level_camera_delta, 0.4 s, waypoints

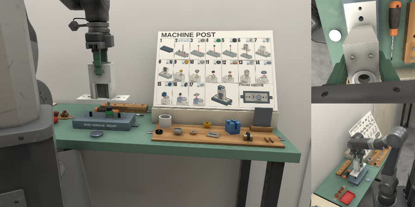R -183 105 755, 0 100 0, 14 0 99, 44. Camera 303, 0 28 96, 100 1 0

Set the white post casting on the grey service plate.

R500519500500500500490
